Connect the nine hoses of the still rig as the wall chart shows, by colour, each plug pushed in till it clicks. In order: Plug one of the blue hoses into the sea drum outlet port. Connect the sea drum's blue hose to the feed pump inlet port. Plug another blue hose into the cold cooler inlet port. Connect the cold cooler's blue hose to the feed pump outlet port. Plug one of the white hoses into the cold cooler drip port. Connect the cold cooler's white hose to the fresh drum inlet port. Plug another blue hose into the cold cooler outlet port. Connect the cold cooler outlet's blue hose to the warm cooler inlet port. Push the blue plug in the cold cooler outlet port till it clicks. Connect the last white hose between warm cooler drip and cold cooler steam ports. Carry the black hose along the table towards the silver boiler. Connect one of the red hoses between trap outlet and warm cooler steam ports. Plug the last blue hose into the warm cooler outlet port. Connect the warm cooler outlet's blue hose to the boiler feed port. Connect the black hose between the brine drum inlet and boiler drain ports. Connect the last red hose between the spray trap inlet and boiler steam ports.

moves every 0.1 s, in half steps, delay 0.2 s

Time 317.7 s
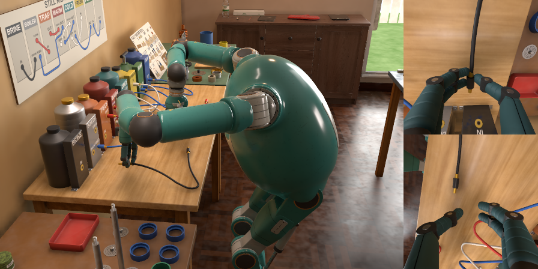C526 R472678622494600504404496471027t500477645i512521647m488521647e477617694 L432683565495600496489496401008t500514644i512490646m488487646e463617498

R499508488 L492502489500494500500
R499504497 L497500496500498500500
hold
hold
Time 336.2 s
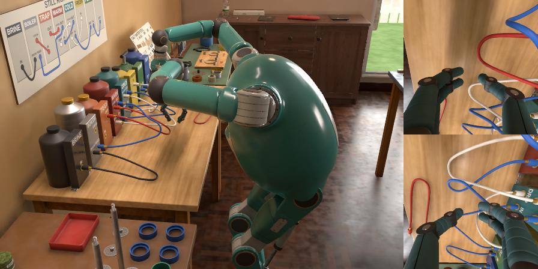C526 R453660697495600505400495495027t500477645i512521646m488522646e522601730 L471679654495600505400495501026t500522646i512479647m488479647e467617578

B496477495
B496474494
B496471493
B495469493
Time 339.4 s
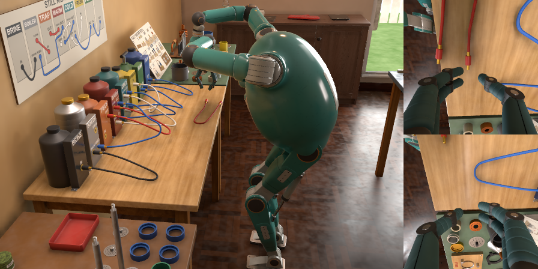C526 R494661794496600505401495509027t500477645i512521646m488522646e566601816 L505679750496600506401495515026t500522646i512479647m488479647e491617674

L500538478500498500500
L499550475
L499558484
L499556493
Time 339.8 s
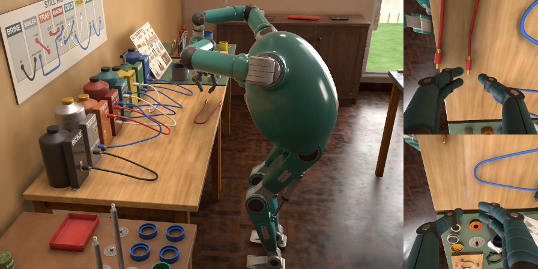C526 R494661794496600505401495509027t500477645i512521646m488522646e566601816 L505686746495600506401495514026t500522646i512479647m488479647e488622670

L501544498
L500528500
L500514500
L500508500
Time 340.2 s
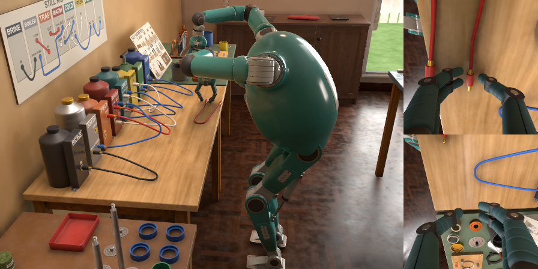C526 R494661794496600505401495509027t500477645i512521646m488522646e566601816 L505696744495600505401495514026t500522646i512479647m488479647e488627670

hold
hold
Lt500495500i500502501m500504500
L498506499t500494500i500503501m500505500
L498504499
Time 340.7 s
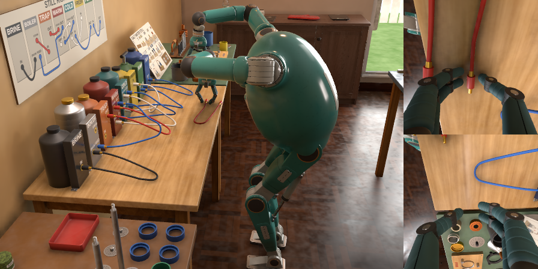C526 R494661794496600505401495509027t500477645i512521646m488522646e566601816 L505697744496600505401495514026t500522646i512480646m488479646e488628670

Lt500494500i500503501m500505500
Lt500494500i500504501m500505500
Lm500505500
Lt500500499i500505500m500500499
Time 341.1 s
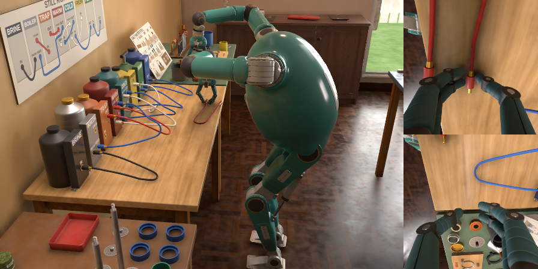C526 R494661794496600505401495509027t500477645i512521646m488522646e566601816 L506697744496600505401495514015t500515646i512482646m488484647e488628670

L496506500i500505500m500500499
Li500505500
Li500504500
Li500504500
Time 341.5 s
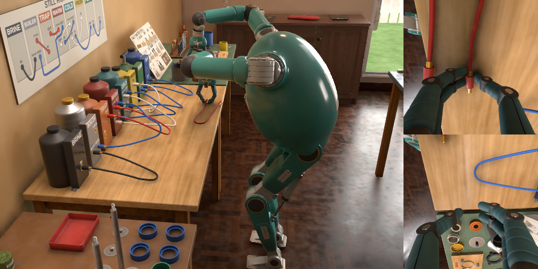C526 R494660794496600505401495509027t500477645i512521646m488522646e566601816 L506697744496600505401495514013t500515646i512485646m488484647e488628670

hold
Li500499500
Lt500493497i500504498m500505498
Lt500486494i500509496m500511496
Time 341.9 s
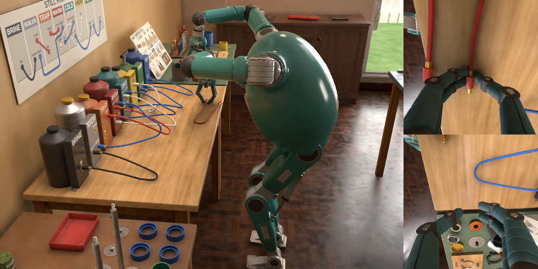C526 R494660794496600505401495509027t500477645i512521646m488522646e566601816 L505697744496600505401495514012t500515645i512488646m488484646e488628670

Lt500481492i500513495m500514495
Lt500483492
hold
hold
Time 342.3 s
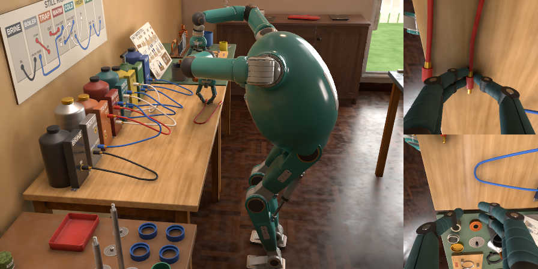C526 R494660794496600505401495509027t500477645i512521646m488522646e566601816 L505697744496600505401495514008t500513644i512489645m488486646e488628670

L497490492500498500500t500479489i500517493m500517493
L494474481500496500500t500478488i500518492m500518492
L483460463500490500500t500477488m500519492e475470465
R501500498 L470454447500480500500i500518492e466466450
